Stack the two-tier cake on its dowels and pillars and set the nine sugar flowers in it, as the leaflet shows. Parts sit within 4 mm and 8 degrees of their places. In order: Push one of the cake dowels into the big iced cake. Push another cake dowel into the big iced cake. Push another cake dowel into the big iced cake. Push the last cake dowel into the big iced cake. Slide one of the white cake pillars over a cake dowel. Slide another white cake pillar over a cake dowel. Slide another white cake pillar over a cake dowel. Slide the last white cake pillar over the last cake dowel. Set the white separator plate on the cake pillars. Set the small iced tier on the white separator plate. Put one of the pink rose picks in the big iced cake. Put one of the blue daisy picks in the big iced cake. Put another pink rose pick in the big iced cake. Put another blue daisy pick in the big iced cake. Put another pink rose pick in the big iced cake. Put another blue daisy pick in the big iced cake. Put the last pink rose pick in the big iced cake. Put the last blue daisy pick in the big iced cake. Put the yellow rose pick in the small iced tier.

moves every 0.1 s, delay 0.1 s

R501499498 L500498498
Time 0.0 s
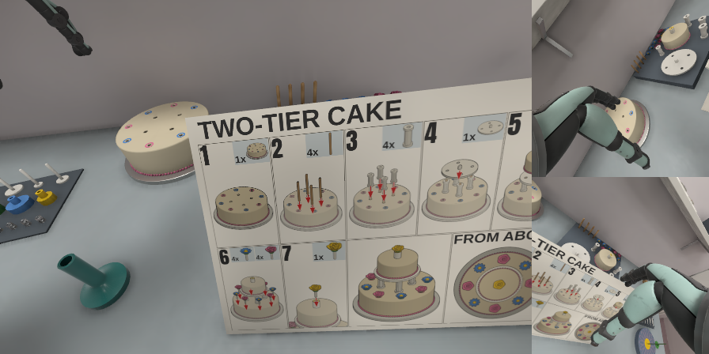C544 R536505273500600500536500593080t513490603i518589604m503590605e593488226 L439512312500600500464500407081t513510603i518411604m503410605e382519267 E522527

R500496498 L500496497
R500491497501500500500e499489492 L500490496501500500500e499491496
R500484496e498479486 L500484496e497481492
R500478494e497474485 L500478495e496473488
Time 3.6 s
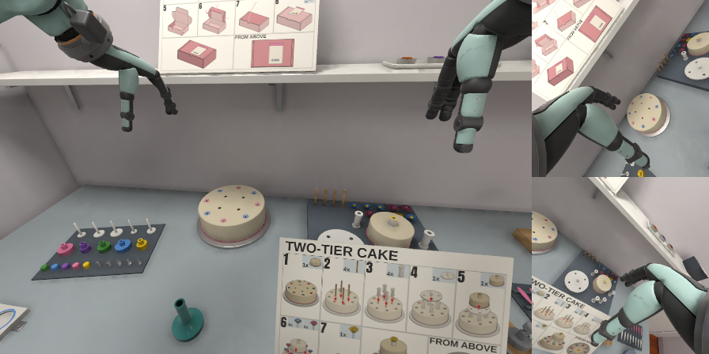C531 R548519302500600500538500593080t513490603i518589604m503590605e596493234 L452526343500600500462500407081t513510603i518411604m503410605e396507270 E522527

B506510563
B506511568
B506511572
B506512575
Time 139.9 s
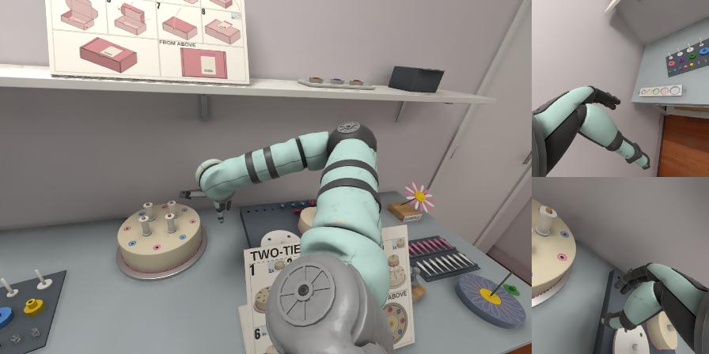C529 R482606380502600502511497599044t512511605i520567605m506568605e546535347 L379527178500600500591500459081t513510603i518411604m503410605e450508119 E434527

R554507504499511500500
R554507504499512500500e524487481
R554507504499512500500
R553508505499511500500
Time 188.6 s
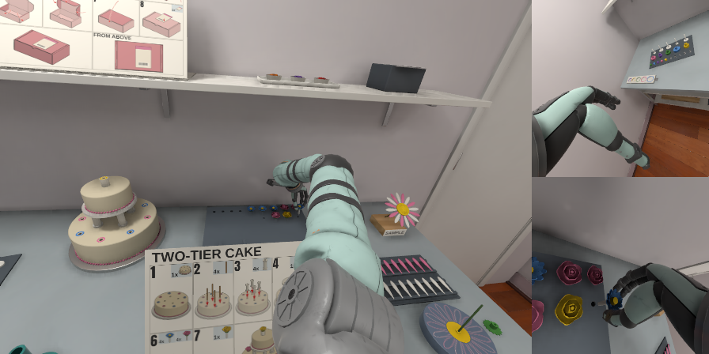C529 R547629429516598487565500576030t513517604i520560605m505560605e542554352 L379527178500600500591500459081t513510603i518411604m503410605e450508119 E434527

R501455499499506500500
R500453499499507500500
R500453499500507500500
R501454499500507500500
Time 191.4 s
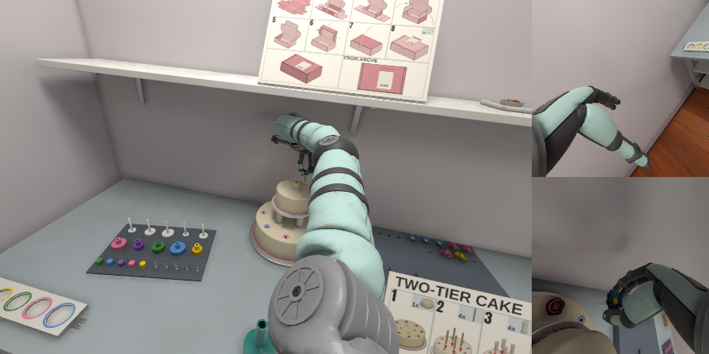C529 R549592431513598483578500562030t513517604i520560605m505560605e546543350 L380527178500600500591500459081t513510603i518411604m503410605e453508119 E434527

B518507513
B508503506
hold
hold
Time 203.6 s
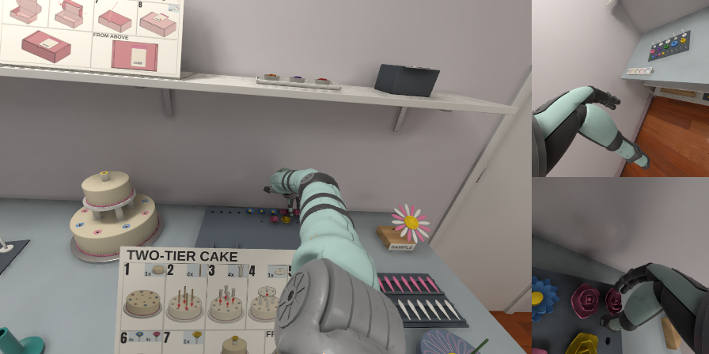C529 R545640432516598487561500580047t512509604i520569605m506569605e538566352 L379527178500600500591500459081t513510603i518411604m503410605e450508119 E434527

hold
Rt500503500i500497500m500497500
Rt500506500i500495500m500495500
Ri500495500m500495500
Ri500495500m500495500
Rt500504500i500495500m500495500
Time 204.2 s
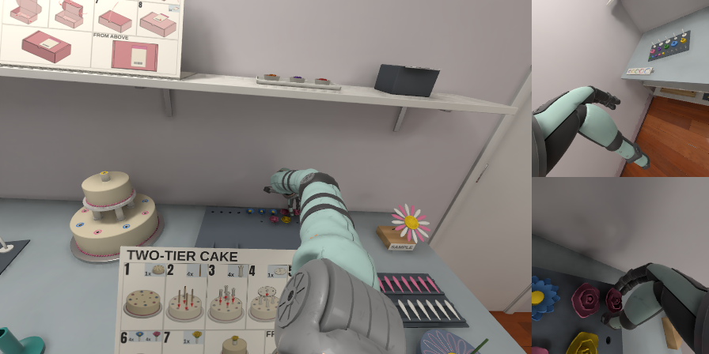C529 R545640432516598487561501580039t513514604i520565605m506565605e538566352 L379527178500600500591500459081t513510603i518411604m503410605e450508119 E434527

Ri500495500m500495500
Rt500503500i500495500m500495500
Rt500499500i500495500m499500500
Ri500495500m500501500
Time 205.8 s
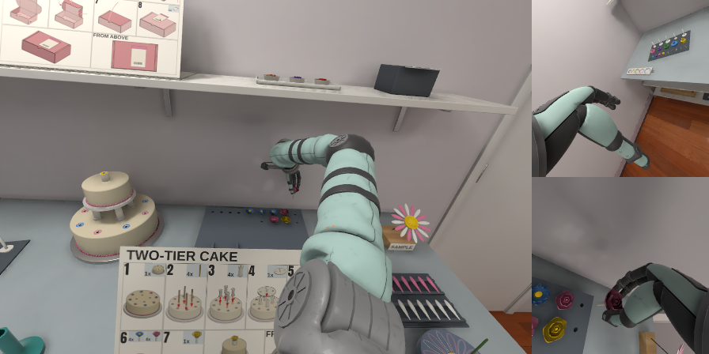C529 R534609428519598492541499591030t513516605i520558606m505559605e548538347 L379527178500600500591500459081t513510603i518411604m503410605e450508119 E434527

R454497477500487501500
R454498477500488501500
R454499477499488501500
R454499477499488501500
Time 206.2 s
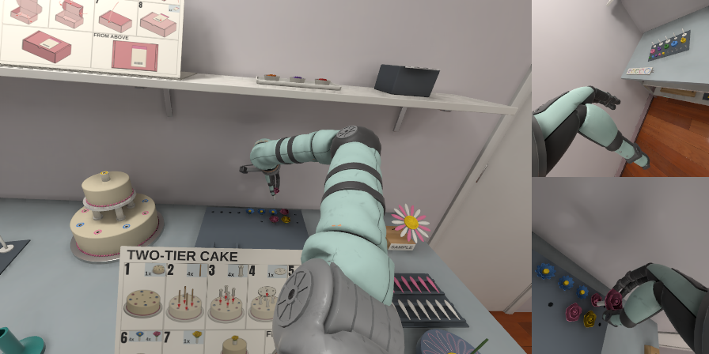C529 R517608419521598495525499597030t513516605i520558606m505559605e548537347 L379527178500600500591500459081t513510603i518411604m503410605e450508119 E434527

R454499477499488500500
R454499477500487500500
R455499478500487501500
R458498479500488501500
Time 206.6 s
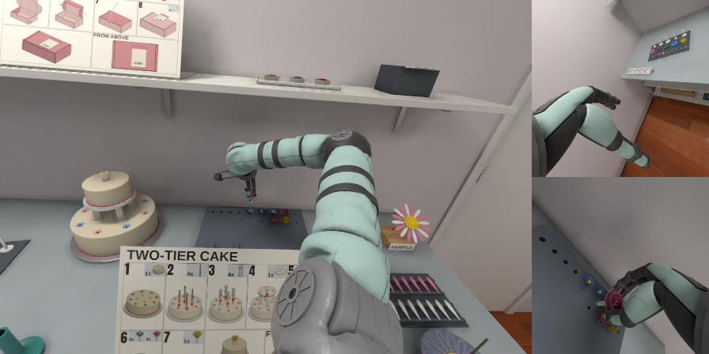C529 R496608410521598499506500600030t513516605i520558606m505559605e545540349 L379527178500600500591500459081t513510603i518411604m503410605e450508119 E434527

R463498481500490500500e487508505
R471499484499492500500
R484499491
R495499496
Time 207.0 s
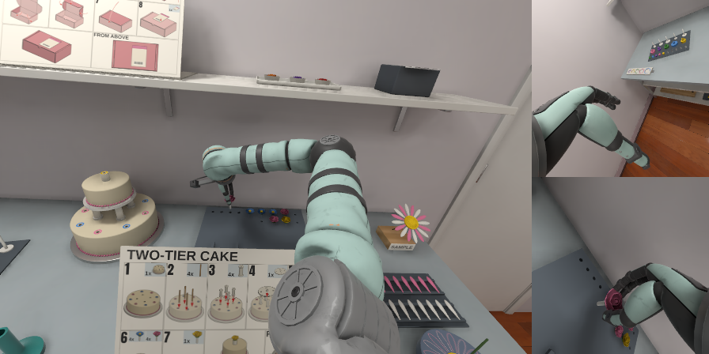C529 R479608402521598502490501600030t513516605i520558606m505559605e539544351 L379527178500600500591500459081t513510603i518411604m503410605e450508119 E434527

R501498499500499501500
hold
hold
hold
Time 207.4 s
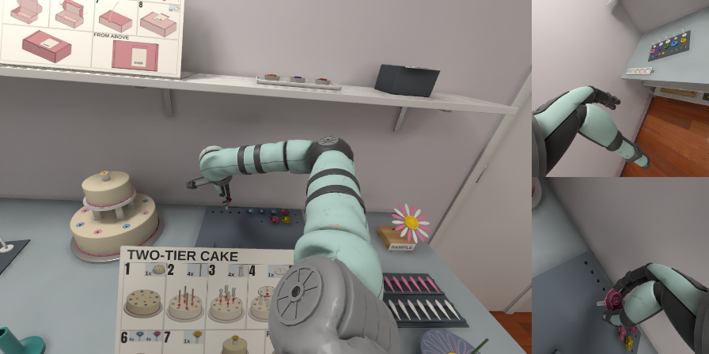C529 R478608401521598502489501599030t513516605i520558606m505559605e539544351 L379527178500600500591500459081t513510603i518411604m503410605e450508119 E434527

hold
hold
hold
hold
R501499499 B502501500
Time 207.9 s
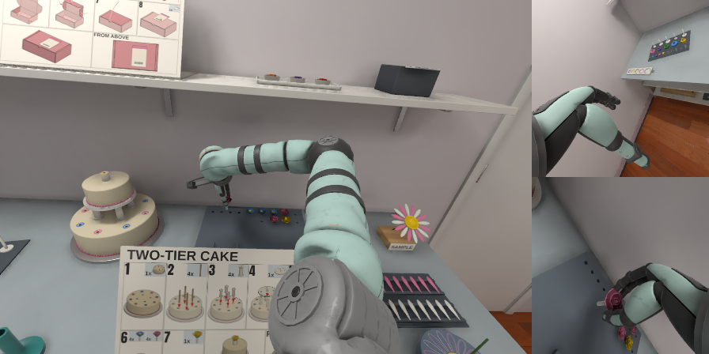C529 R478608401521598502489501599030t513516605i520558606m505559605e539544351 L379527178500600500591500459081t513510603i518411604m503410605e450508119 E434527

B510505499
B520510497
B530514495
B540519495
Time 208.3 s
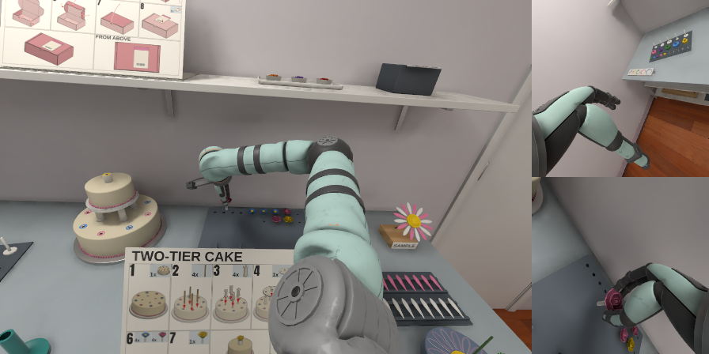C529 R477608401520598502488501599030t513516605i520558606m505559605e538544351 L379526178499600500591501459081t513510603i518411604m503410605e449508119 E434527

B547523494
B552525493
B556526492
B558527492
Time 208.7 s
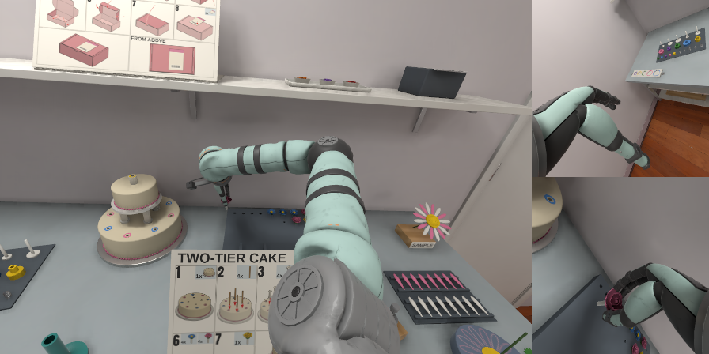C529 R478608401521598502488501599030t513516605i520558606m505559605e542544351 L379527178500600500591500459081t513510603i518411604m503410605e454508119 E434527

B557527492
B554526493
B550524494
B543521494
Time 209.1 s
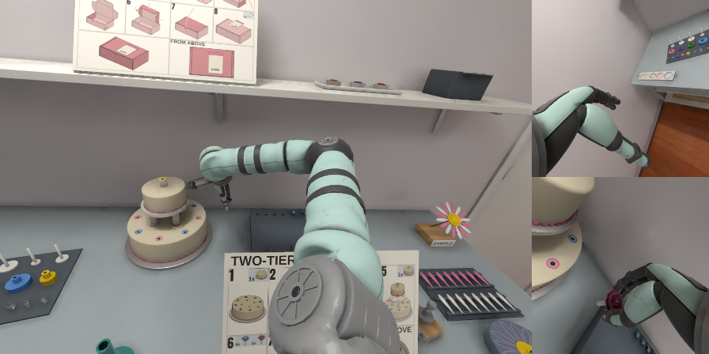C529 R478608401521598501489501599030t513516605i520558606m505559605e543544351 L380527178500600500591500459081t513510603i518411604m503410605e454508119 E434527

B535517495
B526513496
B516508498
R504499500500500500500
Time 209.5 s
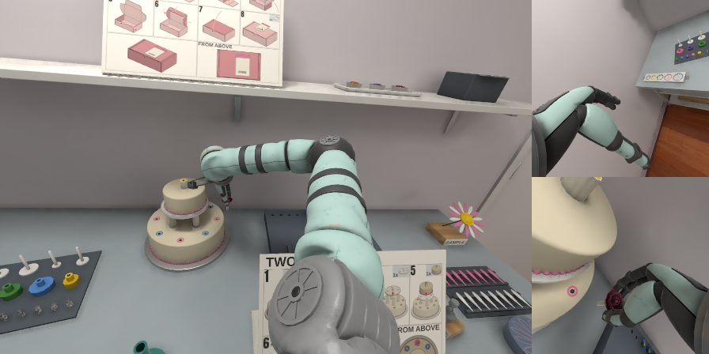C529 R479608401521598502489501599030t513516605i520558606m505559605e543544351 L380527178500600500591500459081t513510603i518411604m503410605e453508119 E434527

hold
hold
R501499501
hold
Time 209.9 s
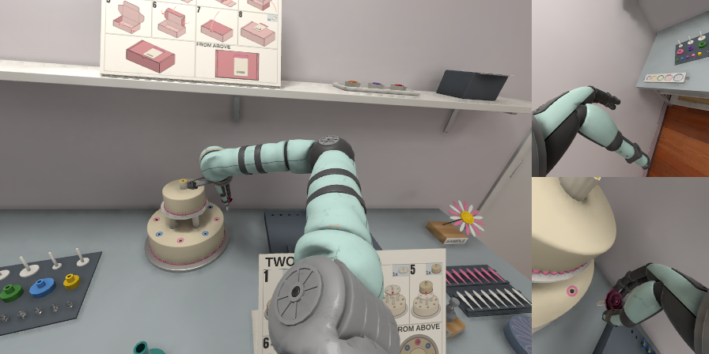C529 R478608401521598502489501599030t513516605i520558606m505559605e538544351 L380526178499600500591500459081t513510603i518411604m503410605e449508119 E434527

hold
hold
hold
hold
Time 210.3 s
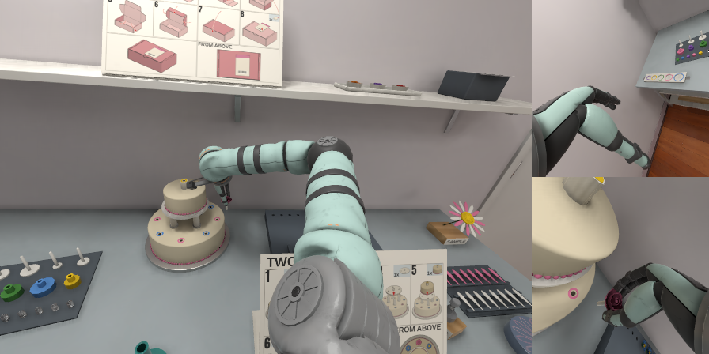C529 R478608401521598502489501599030t513516605i520558606m505559605e540544351 L380527178500600500591500459081t513510603i518411604m503410605e451508119 E434527

hold
R497488490
R491476479
R488468471
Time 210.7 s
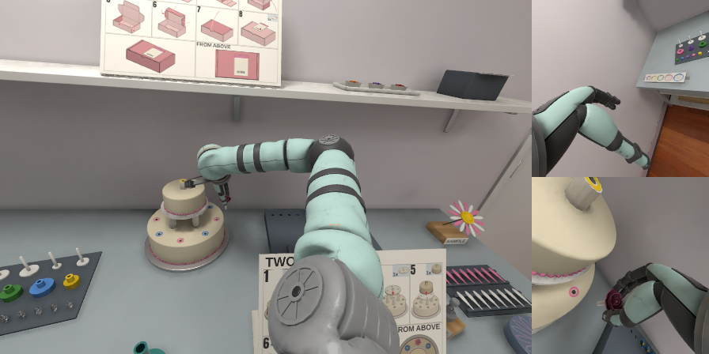C529 R476603397521598502488501599030t513516605i520558606m505559605e539543350 L379527178500600500591500459081t513510603i518411604m503410605e450508119 E434527

R486463467
R481462466
R475465468
R465473473
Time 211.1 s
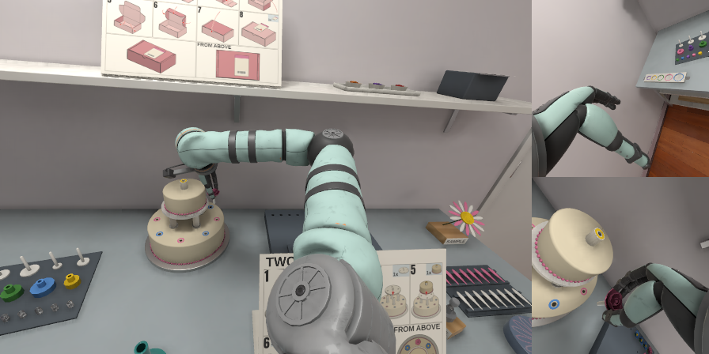C529 R469590385521598502489500599030t513516605i520558606m505559605e538540351 L379527178500600500591500459081t513510603i518411604m503410605e450508120 E434527

R456481478
R451490484
R449496489
R448500493
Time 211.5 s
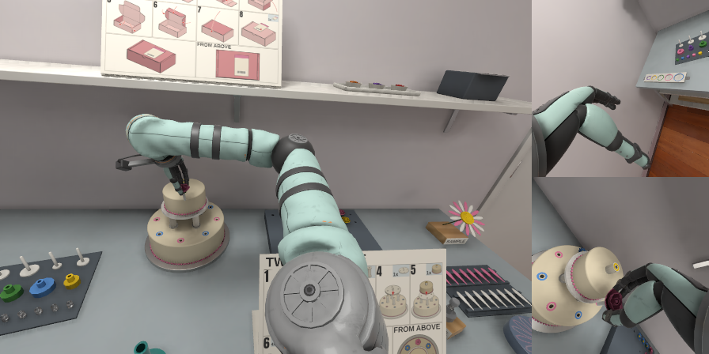C529 R449583377521598501489501599030t513516605i520558606m505559605e520545353 L379527178500600500591500459081t513510603i518411604m503410605e450508119 E434527

R450505498
R456515508
R464526519
R476533529
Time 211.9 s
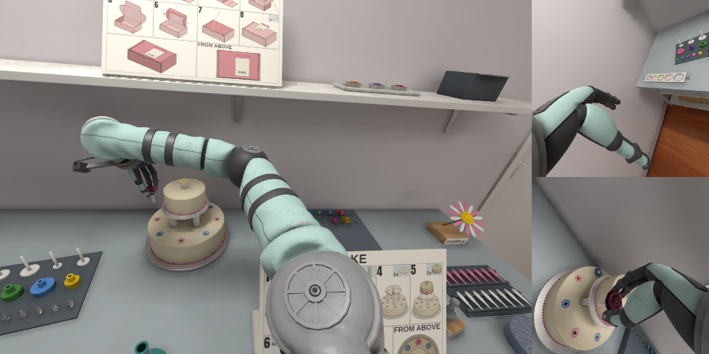C529 R428588379522598501489502599030t513516605i520558606m505559605e498552350 L380527178500600500591500459081t513510603i518411604m503410605e451508119 E434527

R487537535
R493536536
R496532532
R499529521
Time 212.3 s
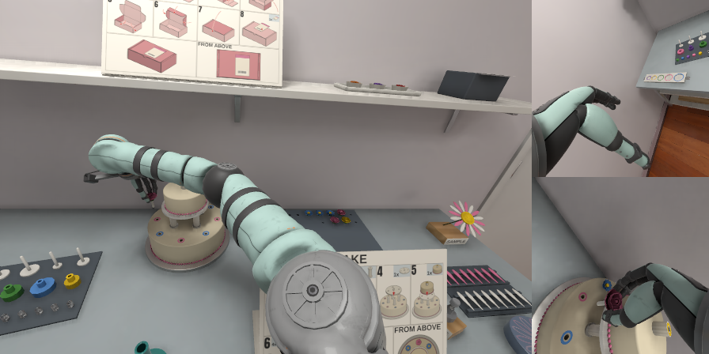C529 R421604392522598500489502599030t513516605i520558606m505559605e487561345 L380527178500600500591500459081t513510603i518411604m503410605e451508119 E434527

R501524510
R502514504
R502503501501500501500
R502499500
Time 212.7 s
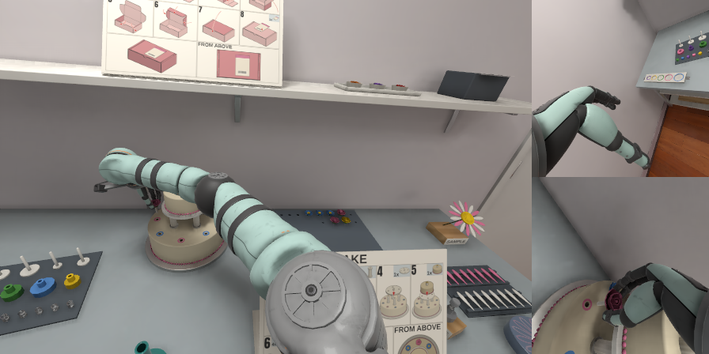C529 R420612397521598502489501599030t513516605i520558606m505559605e483565343 L380527178500600500591500459081t513510603i518411604m503410605e451508119 E434527

hold
R502499500
hold
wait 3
R500506498
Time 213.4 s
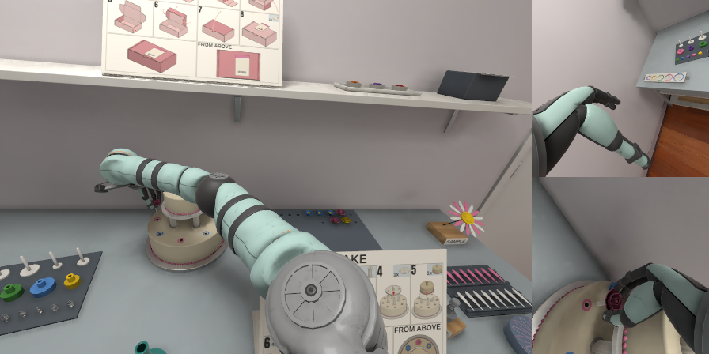C529 R421613397521598502489501599030t513516605i520558606m505559605e483565343 L380527178500600500591500459081t513510603i518411604m503410605e451508119 E434527

R498512496
R499511497
R500508498
R501506499
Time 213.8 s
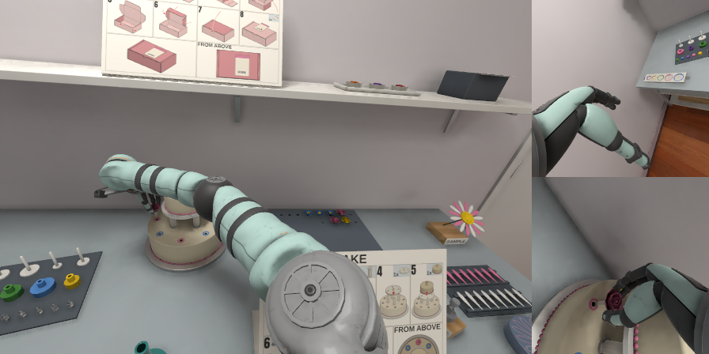C529 R420617396521598502489501599030t513516605i520558606m505559605e482567342 L380527178500600500591500459081t513510603i518411604m503410605e451508119 E434527

R502506499
R502509500
R502512501
R502513500
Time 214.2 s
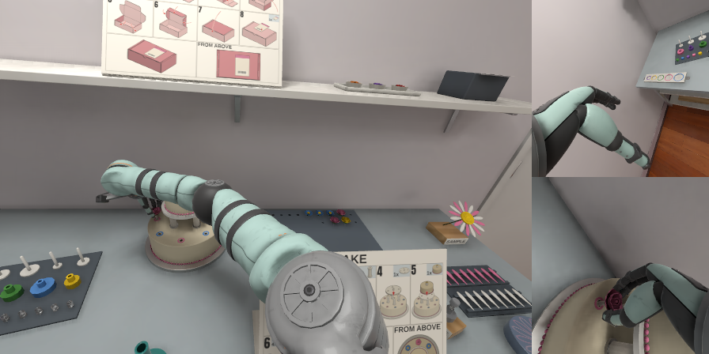C529 R420621396521598502489501599030t513516605i520558606m505559605e482569341 L380527178500600500591500459081t513510603i518411604m503410605e451508119 E434527

R501511500
R501505500
hold
hold
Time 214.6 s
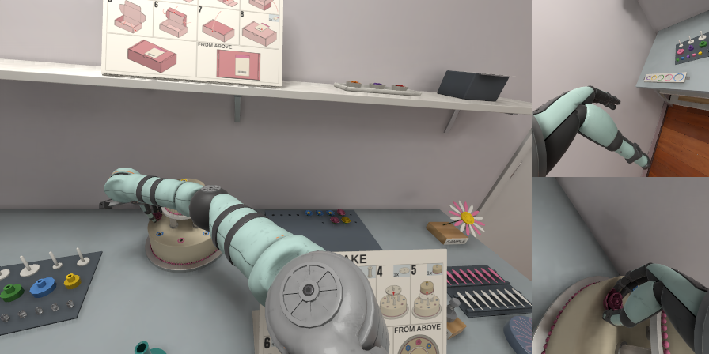C529 R420626397521598502489501599029t513517605i520558606m505559605e481571340 L380527178500600500591500459081t513510603i518411604m503410605e451508119 E434527

hold
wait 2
R501498498
hold
hold
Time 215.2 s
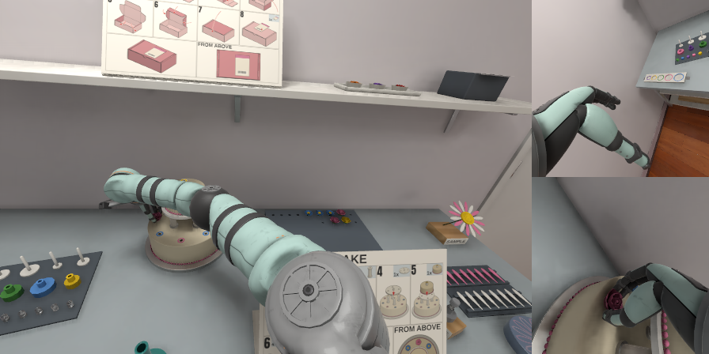C529 R420626396521598502489501599029t513517605i520558606m505559605e481571340 L380527178500600500591500459081t513510603i518411604m503410605e451508119 E434527

hold
Rt500502500m500499500
Rt500499500m500499500
Ri500501500m500501500
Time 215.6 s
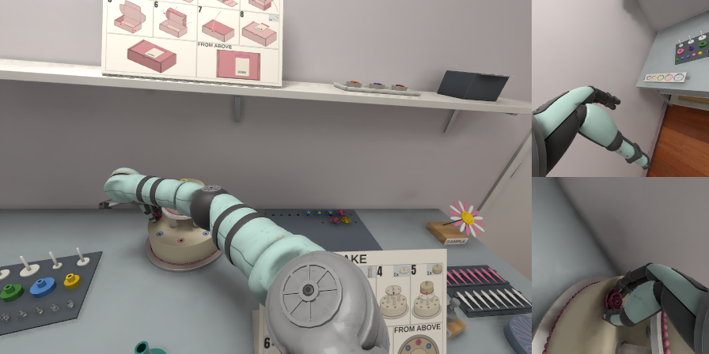C529 R420626396521598502489501599029t513517605i520558606m505559605e481571340 L380527178500600500591500459081t513510603i518411604m503410605e451508119 E434527

Rt500498500i500502500m500502500
Rt500498500i500503500m500503500
Rt500497500i500504500m500503500
Rt500493500i500509500m500508500
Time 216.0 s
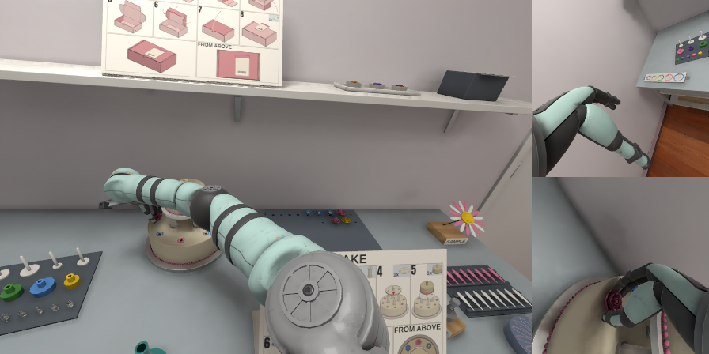C529 R420626396521598502489501599034t513515605i520561606m505562605e481571340 L380527178500600500591500459081t513510603i518411604m503410605e451508119 E434527

Rt500495500
hold
hold
hold
hold
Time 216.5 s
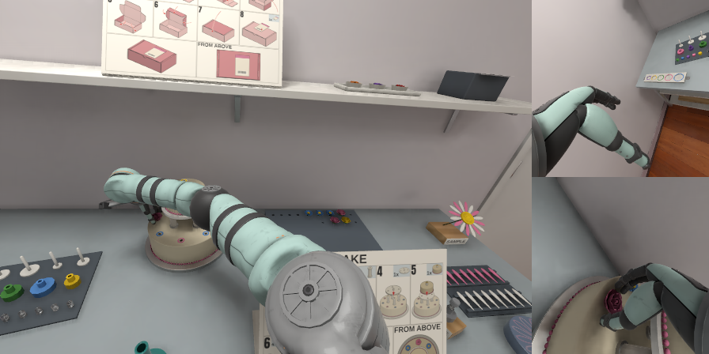C529 R420626396521598502489501599046t512510605i520569606m505569605e481571340 L380527178500600500591500459081t513510603i518411604m503410605e451508119 E434527

R501491499
R501477499
R503466496500501501500e506485508
R505460490500503501500e509481510
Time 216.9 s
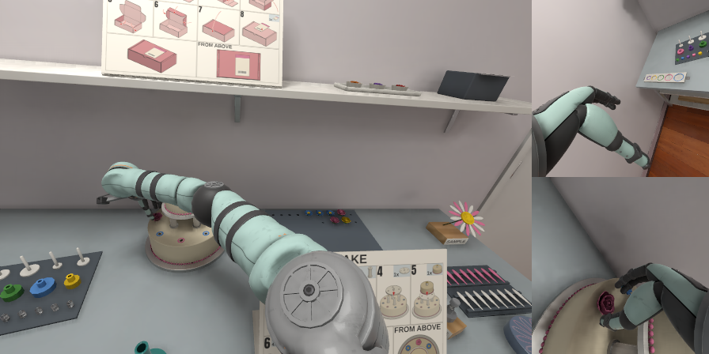C529 R420618396520598502489500599047t512510605i520569606m505569605e483568342 L380527178500600500591500459081t513510603i518411604m503410605e451508119 E434527

R507457484500505501500
R508454478500506501500
R513453476499506501500
R519454476499506502500
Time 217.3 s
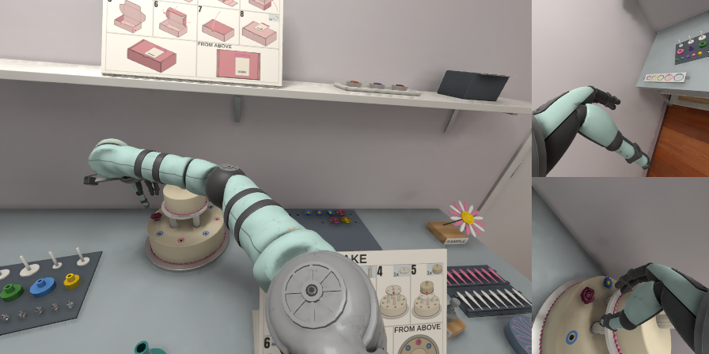C529 R423598387518598501497500600047t512510605i520569606m505569605e490559347 L380527178500600500591500459081t513510603i518411604m503410605e451508119 E434527

R529461481499506501500
R541471489499506501500
R550483497499506501500
R554492504499506501500
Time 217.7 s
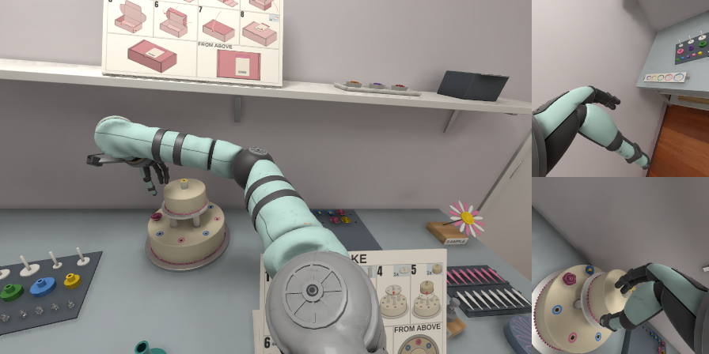C529 R439586382515599499506500600047t513510605i520569606m505569605e506551352 L380527178500600500591500459081t513510603i518411604m503410605e451508119 E434527

R554498508499506501500
R554503511499506501500
R552506514500506501500
R551507517500506501500
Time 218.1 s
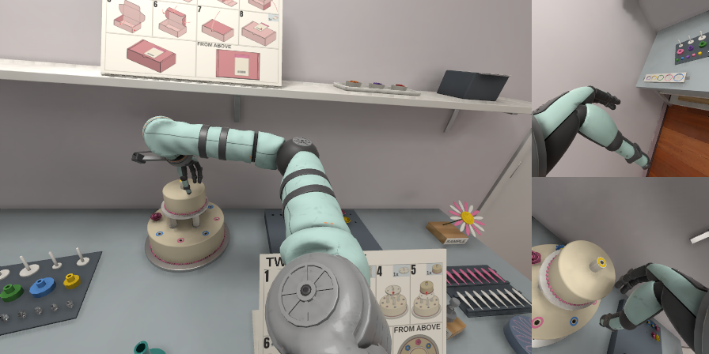C529 R462587387512599498514500599047t513510605i520569606m505569605e528545353 L380527178500600500591500459081t513510603i518411604m503410605e450508119 E434527

R550510518500507501500
R548512520500506501500
R547512522500506502500
R546513522500506502500
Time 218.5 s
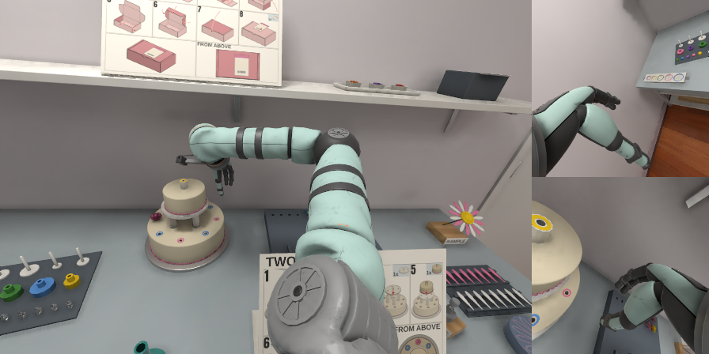C529 R484593396510600497524500597047t513510605i520569606m505569605e544537348 L379527178500600500591500459081t513510603i518411604m503410605e450508119 E434527

R546513522500506501500
R546513522501506501500
R546513522501506502500
R547513522501506502500
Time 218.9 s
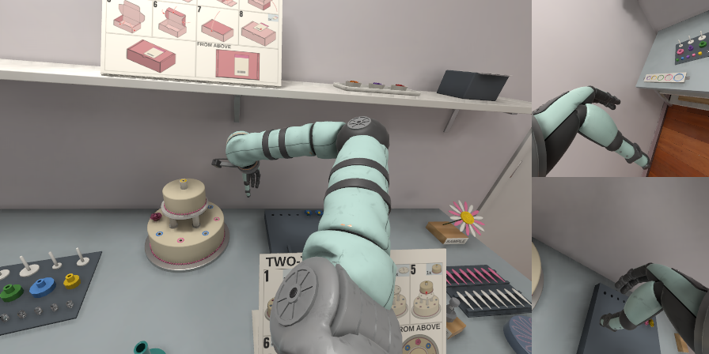C529 R501599405507600497531501595047t513510605i520569606m505569605e550532344 L379527178500600500591500459081t513510603i518411604m503410605e450508119 E434527

R547513522501505501500
R546513522501505501500
R546513522501506502500
R546513522501506502500
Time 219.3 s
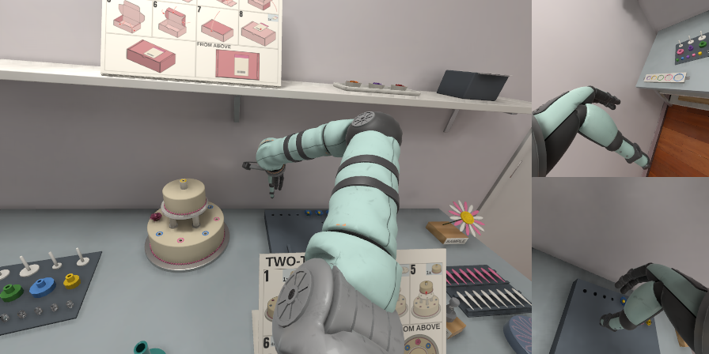C529 R522606415505600497539501592047t513510605i520569606m505569605e552529342 L379527178500600500591500459081t513510603i518411604m503410605e450508119 E434527

R546513521501506501500
R546513521502506501500
R546514521502506501500
R546515521501506501500
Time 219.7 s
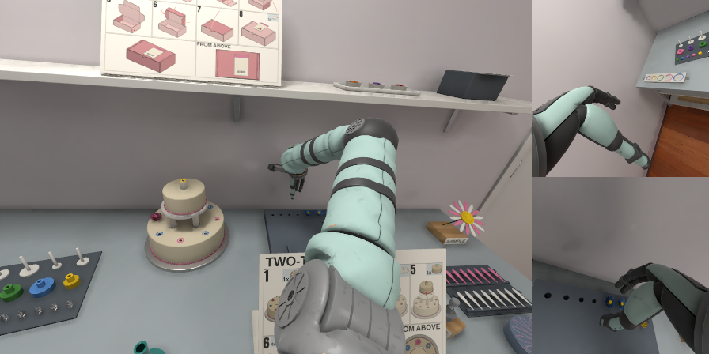C529 R542613425502600498547501588047t513510605i520569606m505569605e552531343 L379527178500600500591500459081t513510603i518411604m503410605e450508119 E434527

R540520519501505501500
R530526514502505501500
R518529508502504501500
R507528502501503501500
